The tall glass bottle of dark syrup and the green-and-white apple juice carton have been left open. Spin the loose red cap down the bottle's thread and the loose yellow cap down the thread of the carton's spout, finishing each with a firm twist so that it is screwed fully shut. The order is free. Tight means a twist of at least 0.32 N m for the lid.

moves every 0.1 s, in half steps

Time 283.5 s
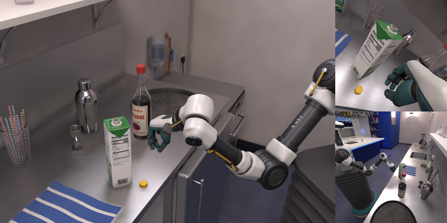C530 R491655463488599510425484565005t515537624i524558626m506555626r490540565l479539559e575663449

Rt500505500i500493499
R501498498t500505500
Rt500501500i500499500
R500504496498510499500t500496500i500505501m500504501
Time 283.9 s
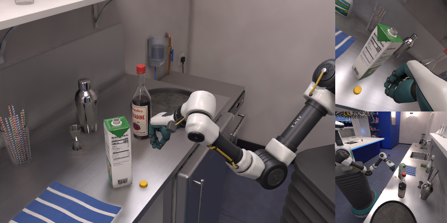C530 R492653464487599511421483559000t515541625i524552625m506551625r490540566l479539560e575663449

R495516493497524498500t500487500i500514501m501514501
R489528487496540495500t500480500i501520500m500521500
R482536483494552494500t500482500i500518500m500519500
R480542482493556496500i500511499
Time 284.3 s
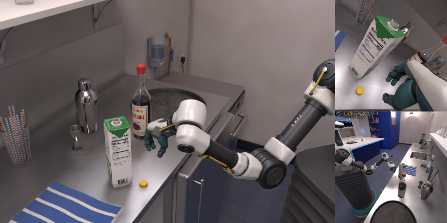C530 R490659462492599510438487578032t515523625i524571626m506570626r490540566l479539560e572660447

R478546483490558497500m500505500
R475552483489554496500
R471558486489550496500
R473566487490540497500
